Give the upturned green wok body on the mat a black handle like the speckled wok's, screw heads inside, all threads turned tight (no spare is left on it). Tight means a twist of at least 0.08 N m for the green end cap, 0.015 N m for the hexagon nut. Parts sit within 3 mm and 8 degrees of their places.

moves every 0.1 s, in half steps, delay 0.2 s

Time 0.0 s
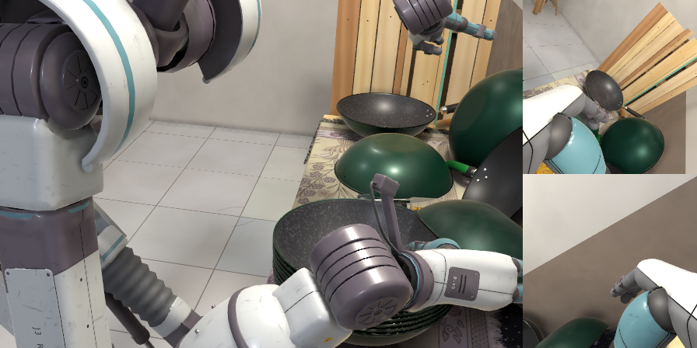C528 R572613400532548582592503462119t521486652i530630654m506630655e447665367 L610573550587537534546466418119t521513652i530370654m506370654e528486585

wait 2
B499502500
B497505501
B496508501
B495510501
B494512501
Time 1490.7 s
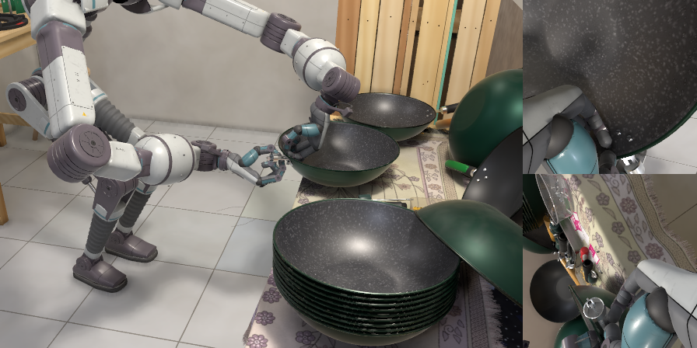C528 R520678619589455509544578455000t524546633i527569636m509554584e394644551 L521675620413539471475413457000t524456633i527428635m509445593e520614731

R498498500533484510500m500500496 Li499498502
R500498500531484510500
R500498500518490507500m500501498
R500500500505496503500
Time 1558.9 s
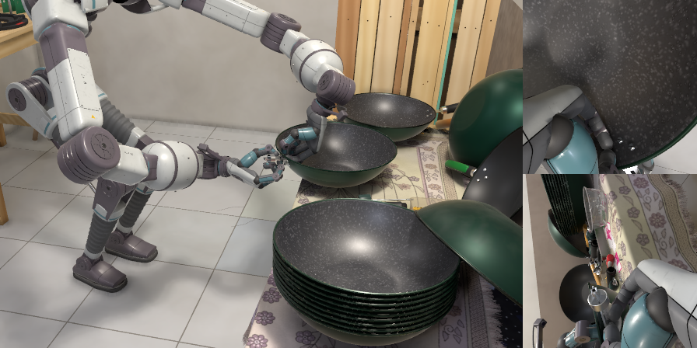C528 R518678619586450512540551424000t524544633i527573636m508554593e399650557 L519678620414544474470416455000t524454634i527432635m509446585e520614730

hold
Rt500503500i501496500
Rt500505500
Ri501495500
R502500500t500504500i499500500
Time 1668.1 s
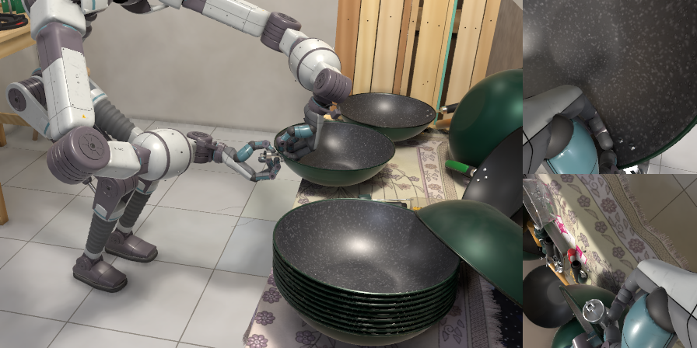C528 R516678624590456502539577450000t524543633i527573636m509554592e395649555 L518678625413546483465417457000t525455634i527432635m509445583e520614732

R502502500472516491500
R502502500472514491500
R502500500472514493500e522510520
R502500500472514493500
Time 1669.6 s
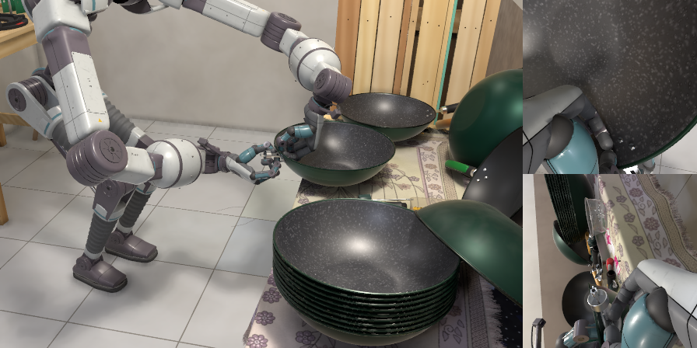C528 R517678624586450504533551421000t524543633i527573635m509554593e402655564 L518678625413546483465417457000t525455634i527432635m509445583e520614732

Ri500499500
Rt500501501i500498500
Rt500505501i500495500
hold
R500500498500498500500i501495500
Rt500499500i500499500
Rt501502498i501497498m500500499
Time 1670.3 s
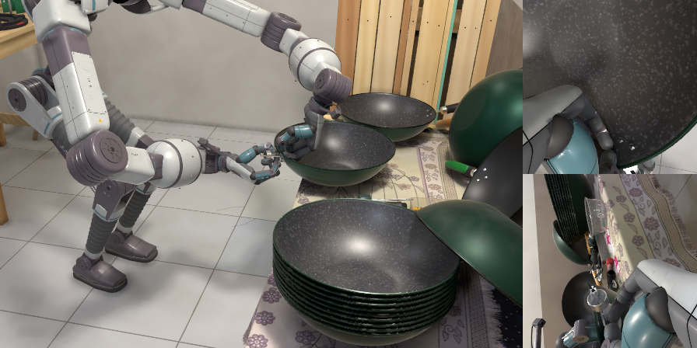C528 R517678624586450504534551421000t523546634i527569637m509554593e402654563 L518678625413546483465417457000t525455634i527432635m509445583e520614732

Rt501505497i501495497m500500496
Ri501495497
Rt501502499i501497498m500500496
Rm500500496
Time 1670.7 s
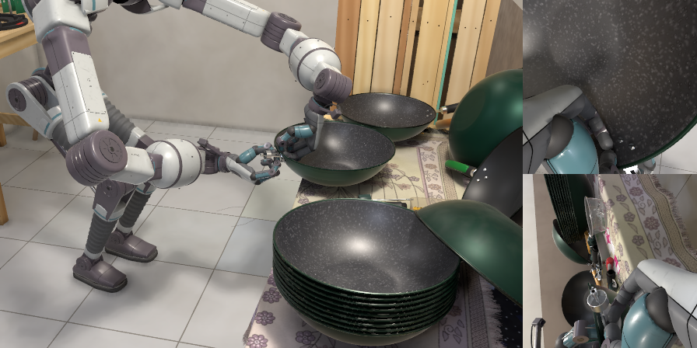C528 R517678624586450504534551421000t524546633i527569636m509554589e402654563 L518678625413546483465417457000t525455634i527432635m509445583e520614732

Rm500500496
R500500500i500497498m500500496
hold
R500500500502500500500m500501497
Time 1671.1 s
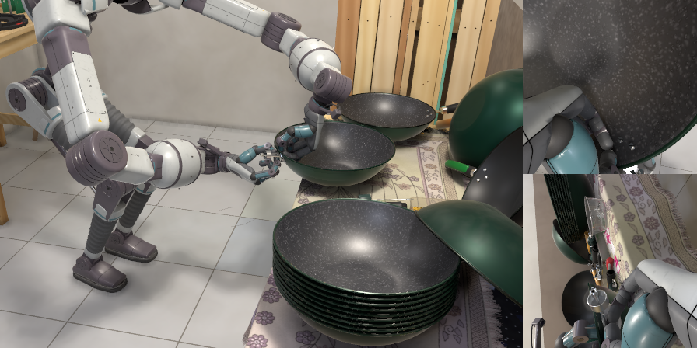C528 R517678624586450504534551421000t524546633i528569636m509554584e402654563 L518678625413546483465417457000t525455634i527432635m509445583e520614732

R500500500515494503500 Lt499497498
R500498502528486507500
R498498500534484507500
R498498500534484507500t500504499
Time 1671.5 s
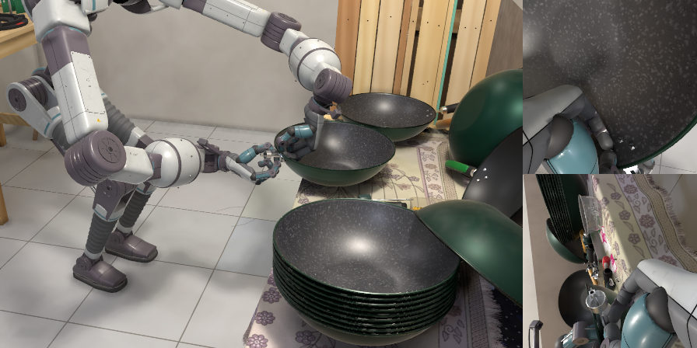C528 R517678624587452503537562431000t524546633i527569635m509555582e400653561 L518678625413546483465417457000t524455633i527432635m509445583e520614732

R500498502534482507500t500504498
R500498502535482509500i501496498m500500499e484474469
R500498500535484509500t500505498i501495498m500500498
R498498500532484508500t501505497
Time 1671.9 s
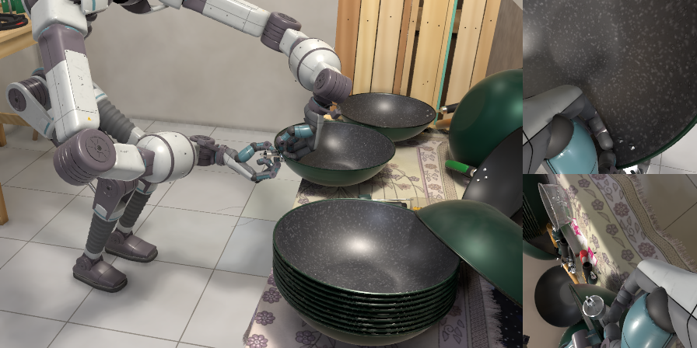C528 R517678624590456501540580455000t524547633i527569635m509555581e396649556 L518678625413546483465417457000t523455633i527432635m509445583e520614732

R498498500532482508500t501506497i501494497m500501498
R500498500532482508500t501506497i501493496
R500498500520490506500
Rm500500499
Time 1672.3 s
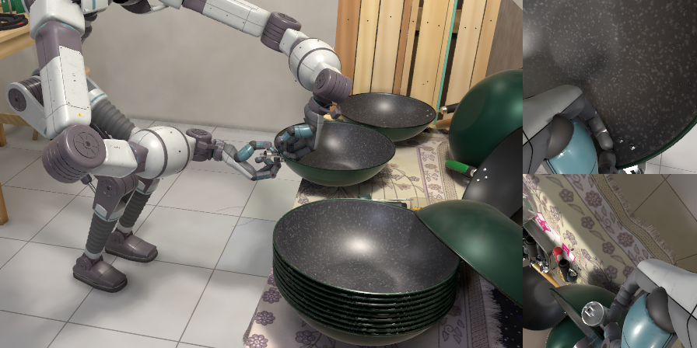C528 R517678624592460502540590480000t524547633i527569636m509556579e391645550 L518678625413546483465417457000t523455633i527432635m509445583e520614732

R500500500500498500500t501505498
Rt501503499i501495498
Rt501502499i501496498m500500501
Ri501497498
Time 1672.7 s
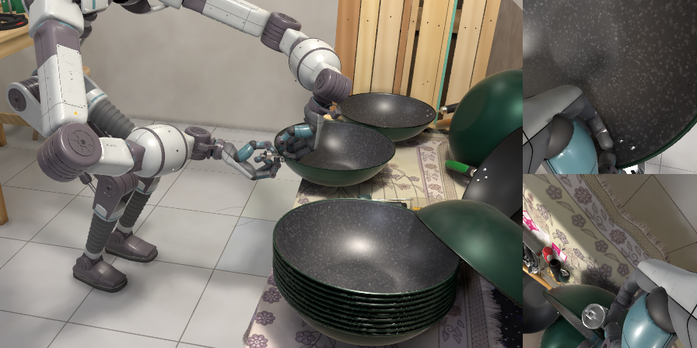C528 R517678624592460502539590481000t524547633i527569636m509556579e390644549 L518678625413546483465417457000t523455633i527432635m509445583e520614732

Rt500501500i500499500
Rt500499500i500501500m500500499
Rm500500499
Rt500498500i500502500
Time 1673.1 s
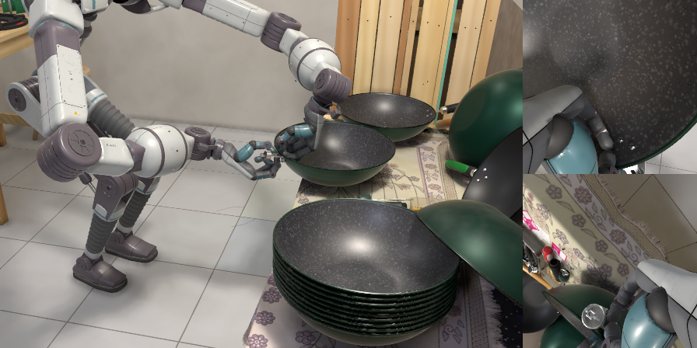C528 R517678624592460502539590481000t524547633i527570636m509556579e390644549 L518678625413546483465417457000t523455633i527432635m509445583e520614732

Rt500497500i499503500m500499502
Rt500498500m500499507
hold
R500500500498502500500i500501499m500500507
R500502498487506496500m500500507
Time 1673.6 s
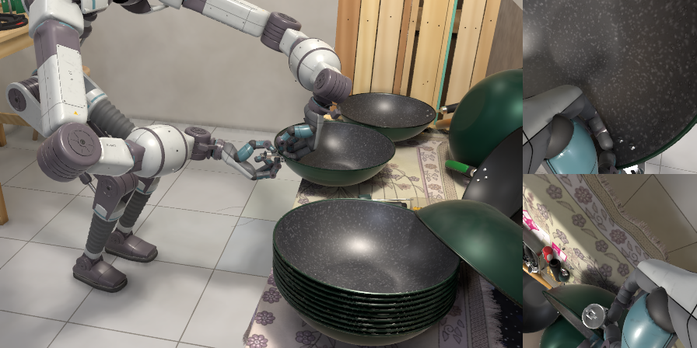C528 R517678624592460502539590481000t524544633i527573636m509555583e390644549 L518678625413546483465417457000t523455633i527432635m509445583e520614732

R500502500476510495500m500500506e518512517
R500504500472514493500m500499504 Lt501496498i500501499
R500502500472514493500m500500502
R498502500472514493500
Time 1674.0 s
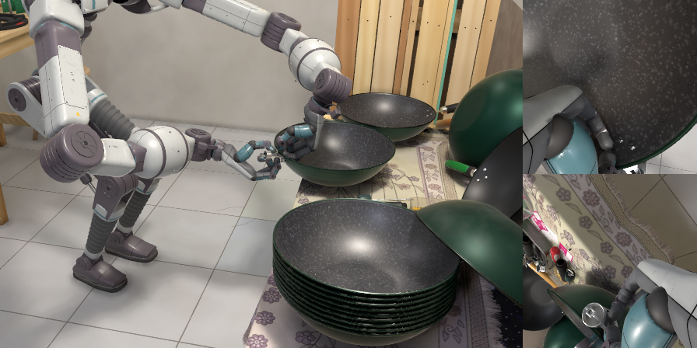C528 R517678624591458502540585465000t524544633i527573635m509555591e393646552 L518678625413546483465417457000t523455633i527432635m509445583e520614732

R500502500472514493500m500500501
R500502500472514493500
R502502500472514493500
R502500500472514491500
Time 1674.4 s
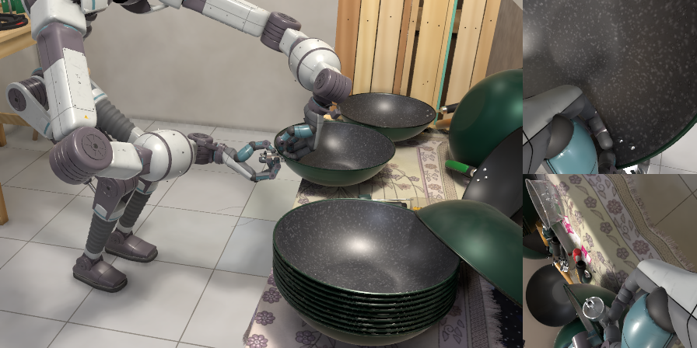C528 R516678624589455503539573444000t524544633i527573635m509554593e396650557 L518678625413546483465417457000t523455633i527432635m509445583e520614732

R502500500472514491500e523514524
R502500500472514493500
R504500499474514493500
R502500500485510495500 Li500501500
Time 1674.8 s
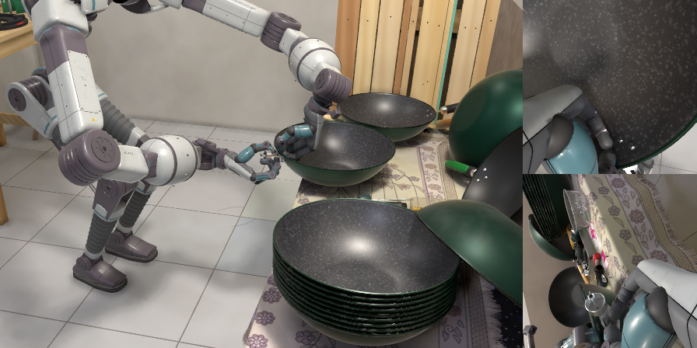C528 R517678624587451504536557426000t524544633i527573635m509554593e400653561 L518678625413546483465417457000t523455633i527432635m509445583e520614732

hold
hold
hold
Rt500503500i500497500
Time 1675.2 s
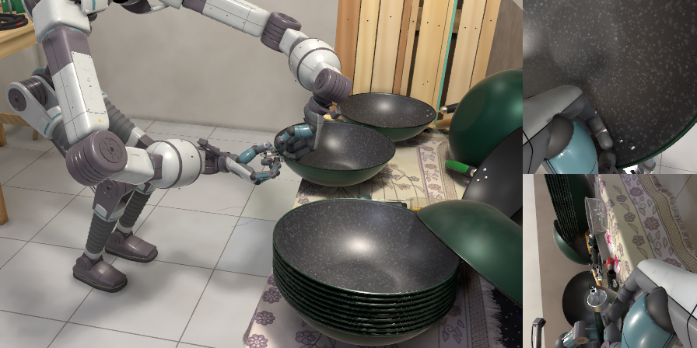C528 R517678624586449504534551421000t524544633i527573635m509554593e402654564 L518678625413546483465417457000t523455633i527432635m509445583e520614732

Rt500505500i500496500
R502502500i500495500
Rt500504500i500495500
Rt500500499i500499499
Rt501503498i501497498m500500498
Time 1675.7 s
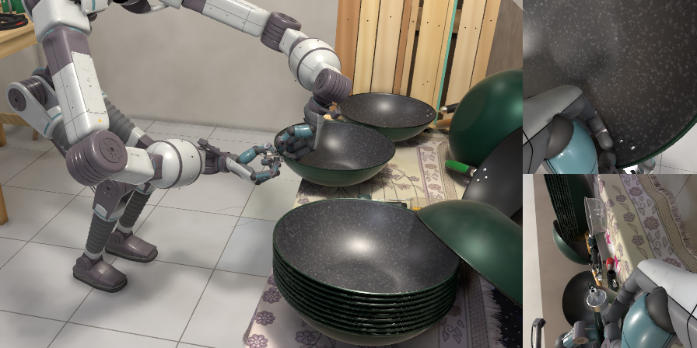C528 R517678624586449504534551421000t524547634i527570636m509554593e402655564 L518678625413546483465417457000t524455633i527432635m509445583e520614732

Rt501506496i501495496m500499496 Lt501497499
hold
Rt501507497i501494497m500500496
Rm500500496
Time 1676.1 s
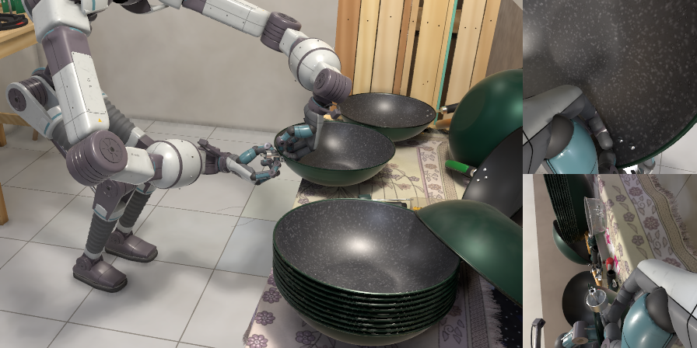C528 R517678624586449504534551421000t524546633i527570635m509553589e402655564 L518678625413546483465417457000t524455633i527432635m509445583e520614732

Rm500500496
Rm500500496
R500498500502498502500
R500498500515492503500m500500496
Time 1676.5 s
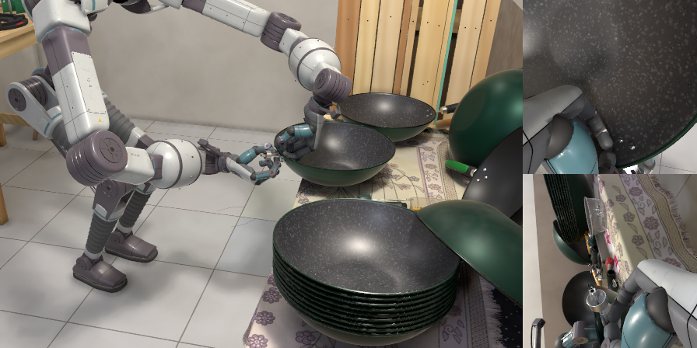C528 R517678624586449504534551421000t524547633i527570635m509554585e402655564 L518678625413546483465417457000t524455633i527432635m509445583e520614732

R500498500528486507500
R500498500532484508500
R500498502534484507500m500501498
R500498502535482509500e486476470
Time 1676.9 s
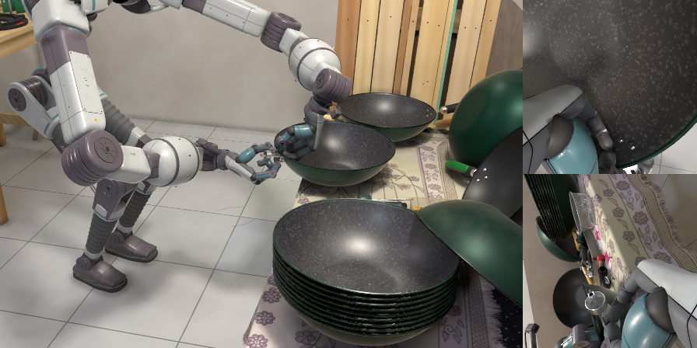C528 R517678624588452503537565434000t524547634i527570635m509554581e399653560 L518678625413546483465417457000t524455633i527432635m509445583e520614732

R500498502535482509500
R500498500534482507500m500501499
R500498500534482507500
R500498500532482508500
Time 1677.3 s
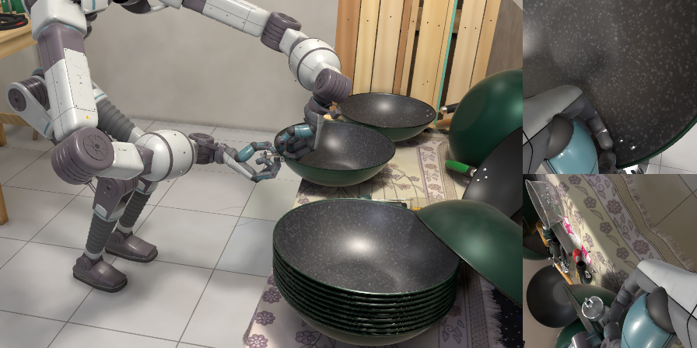C528 R517678624590456502540581458000t524547633i527570635m509555579e395648554 L518678625413546483465417457000t524455633i527432635m509445583e520614732

R500498500530484508500
R500498500520490506500
hold
Rt501504498i501495498
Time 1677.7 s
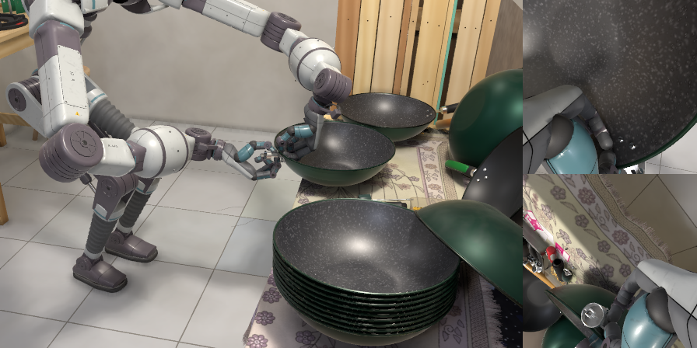C528 R517678624592460502539590481000t524547633i527570636m509556579e391644549 L518678625413546483465417457000t524455633i527432635m509445583e520614732

hold
Rt501503498i501496498
Rt500501499i500499499
Rt500499500i500501500
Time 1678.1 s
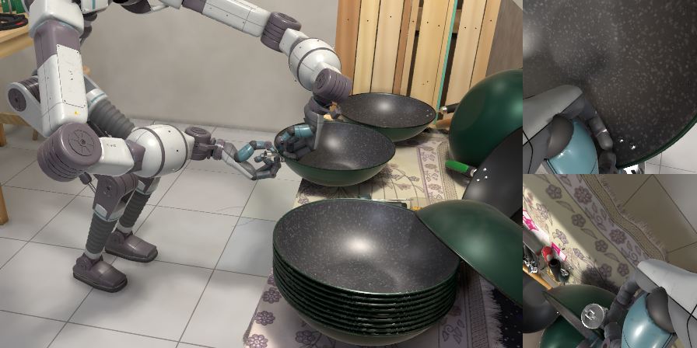C528 R517678624592460502539590481000t524547633i527570636m509556579e391644549 L518678625413546483465417457000t524455633i527432635m509445583e520614732

hold
Rt500498500i500501500
Ri500502500
Rt500497500i499503500m500499502
Rm500499507 Lt501497498
R500502500498500500500m500500507
R500502498487506496500m500500508
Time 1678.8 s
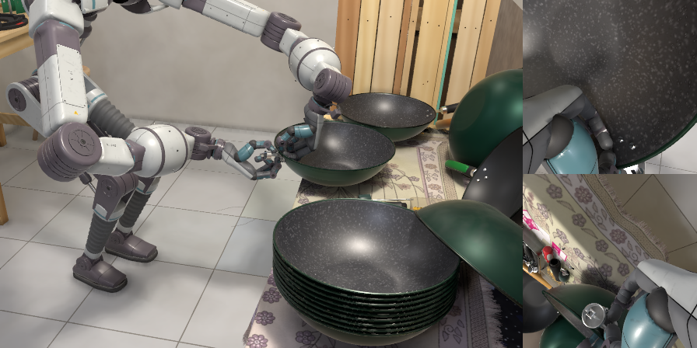C528 R517678624592460503539590481000t524544633i527573636m509554583e391643549 L518678625413546483465417457000t524455633i527432635m509445583e520614732

R498502498476512495500m500500507e516514517
R498504500472514493500m500500506
R500502500472514493500m500500503
R500502500472514493500m500500502
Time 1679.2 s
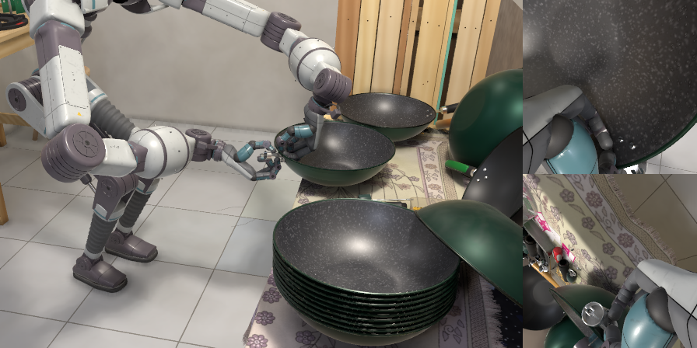C528 R517678624591458503540584463000t524544633i527574636m509554591e393646552 L518678625413546483465417457000t524455633i527432635m509445583e520614732

R500502500472514493500
R500502500472514493500
R502502500472514491500
R502500500472514491500e523516524
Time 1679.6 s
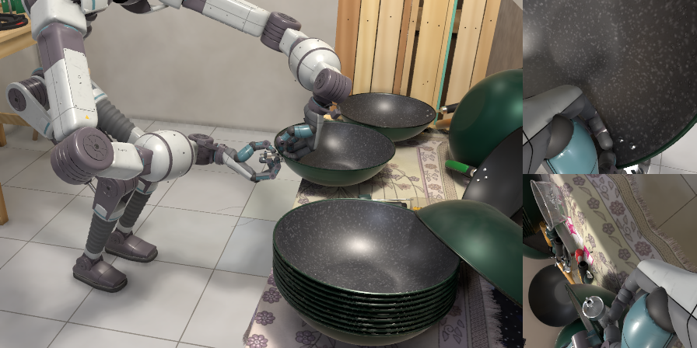C528 R516678624589455503539573444000t524544633i527574636m509554593e396650557 L518678625413546483465417457000t524455633i527432635m509445583e520614732

R502500500472514493500
R504500499472514493500
R504502499474514493500
R502500502485508495500
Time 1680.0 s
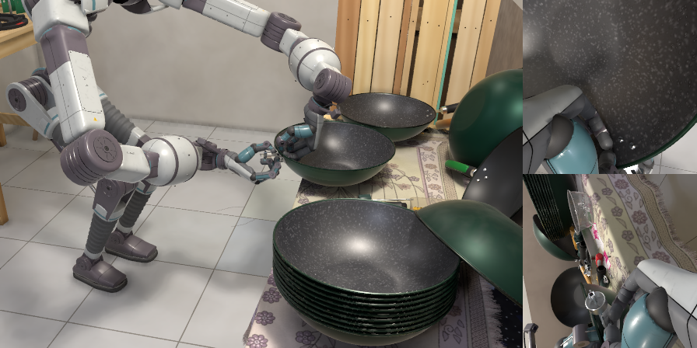C528 R517678623587451504535555424000t524543633i527573636m509554593e400653561 L518678625413546483465417457000t524455633i527432635m509445583e520614732

hold
hold
Ri500499500
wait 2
R502500498t500503500i500497500
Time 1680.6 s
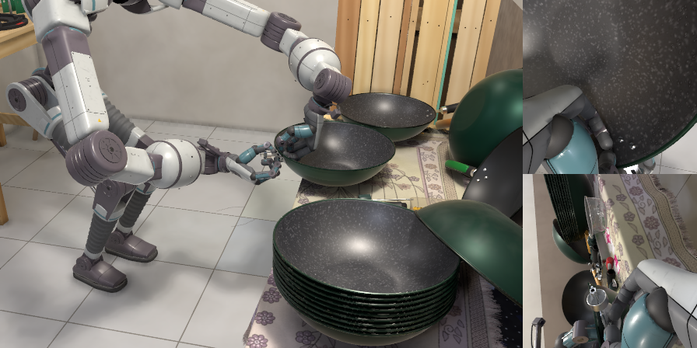C528 R517678624586450504534551421000t524543633i527573635m509554593e402654563 L518678625413546483465417457000t524455633i527432635m509445583e520614732

Rt501505500i501495500
R502500498
Rt500504500i500495500
Rt500501499i500498499
Rt501504498i501496497m500500497
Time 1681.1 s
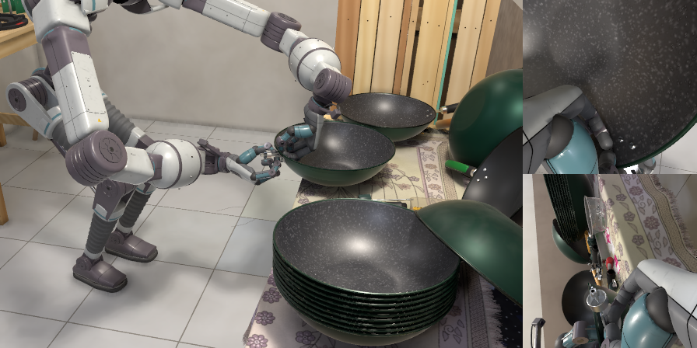C528 R517678623586450505534551421000t524546634i527569636m509554593e402654563 L518678625413546483465417457000t524455633i527432635m509445583e520614732

Rt501506496i501494495m500499496
hold
Rt501507496i501493496m500500496 Lt501497499
Rm500500496
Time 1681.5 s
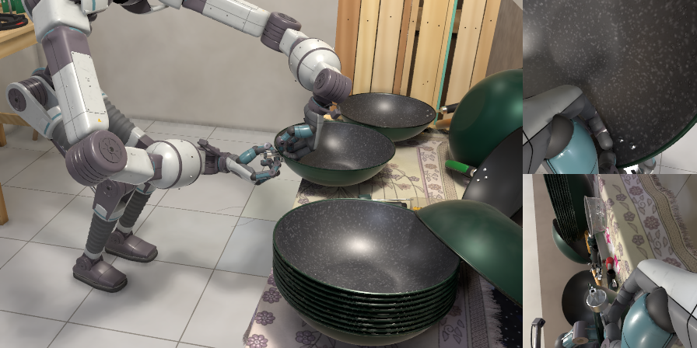C528 R517678623586450505534551421000t524546633i527569636m509554589e402654563 L518678625413546483465417457000t524455633i527432635m509445583e520614732

Rm500500496
Rm500500496
R500500500502500502500
R500500500515494503500m500500496
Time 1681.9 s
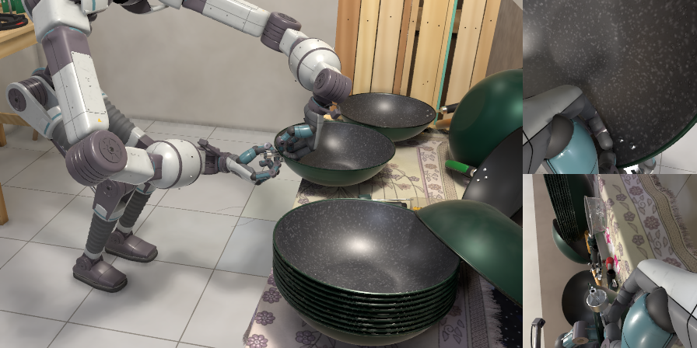C528 R517678623586450505534551421000t524546633i527569636m509554584e402654563 L518678625413546483465417457000t524455633i527432635m509445583e520614732

R500500500528486507500
R500498500532484508500m500501497
R500498502534482507500e484478473
R500498502534482507500
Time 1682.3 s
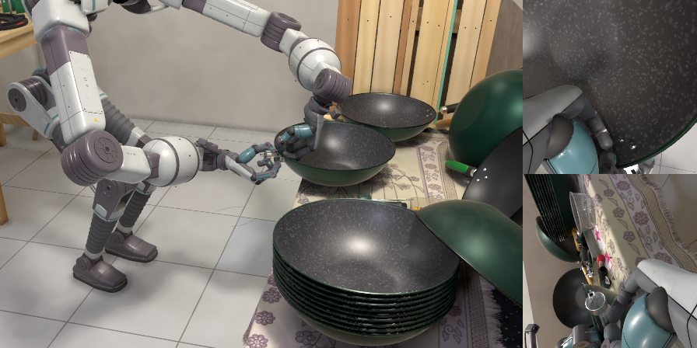C528 R517678623588453502538567436000t524546633i527569636m509554580e399652560 L518678625413546483465417457000t524455633i527432635m509445583e520614732

R500498502535482509500m500501499
R500498502535482509500
R500498502534482507500
R498498500532482508500
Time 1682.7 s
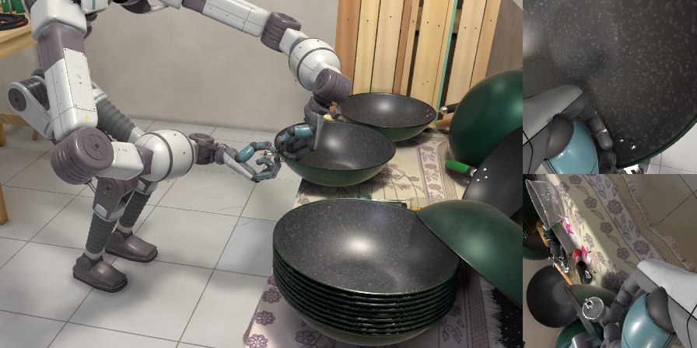C528 R517678624590457502540583462000t525546633i527569636m509556579e394648554 L518678625413546483465417457000t524455633i527432635m509445583e520614732

R500498500530484508500e486470470
R500498500520490506500
Rt501506498
Rt501505498i501494497
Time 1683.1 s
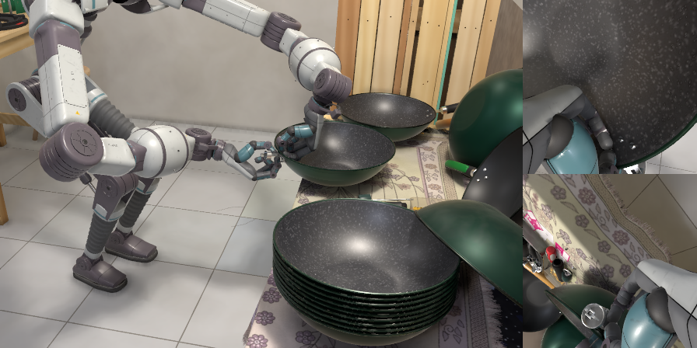C528 R517678624592461502539590481000t524547633i527569636m509556579e391643549 L518678625413546483465417457000t524455633i527432635m509445583e520614732

Rt501503499i501496498
Rt500502500i500497499
Rt500501500i500499500
Rt500499500i500501500
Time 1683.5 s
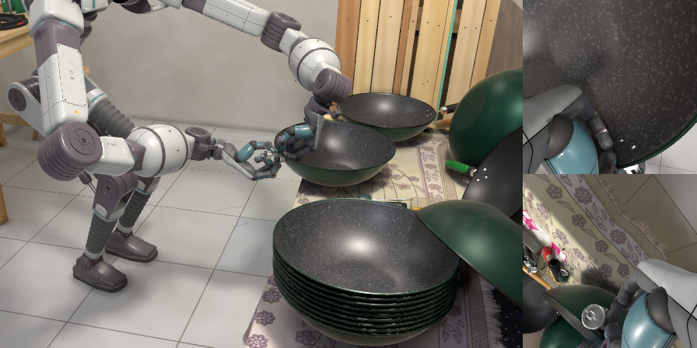C528 R517678624592461503539590481000t524547633i527569636m509556579e391643549 L518678625413546483465417457000t524455633i527432635m509445583e520614732

hold
Rt500498500i500501500
Ri500502500
Rt500497501
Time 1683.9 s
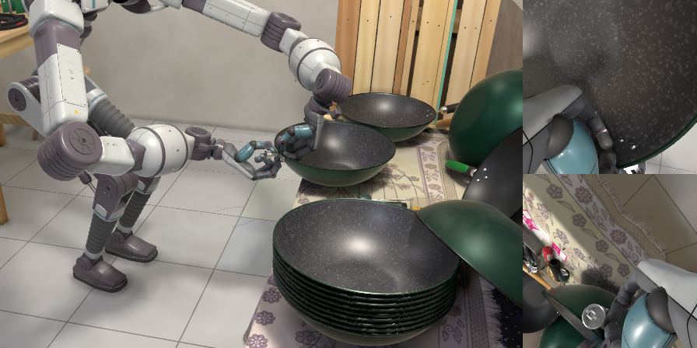C528 R517678624592461503539590481000t524545633i527571636m509556579e391643549 L518678625413546483465417457000t524455633i527432635m509445583e520614732

Rt500498500
Ri499502499m500499505
Rm500500507
R500502500498500498500i500501500m500500507
R500502498489506496500m499500507
R498502498478512494500t501500501m499499506
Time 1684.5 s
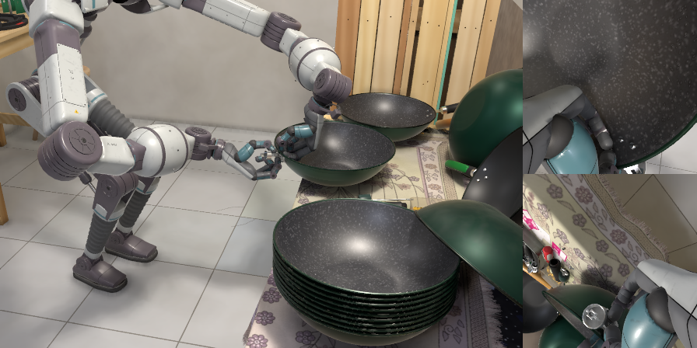C528 R517678624592460503539590480000t524544633i527573635m509555585e391643549 L518678625413546483465417457000t524455633i527432635m509445583e520614732

R498502500472514493500m500499506
R500502500472514493500m500500503
R500502500472514493500m500500502
R500502500472514493500
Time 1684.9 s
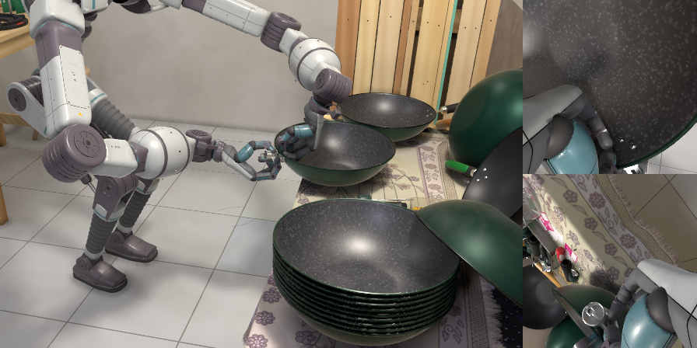C528 R517678624590458503540584463000t524544633i527573636m508554592e394647553 L518678625413546483465417457000t524455633i527432635m509445583e520614732

R502502500472514493500
R502502498472514491500e521516524
R502500500472514491500
R502500500472514493500
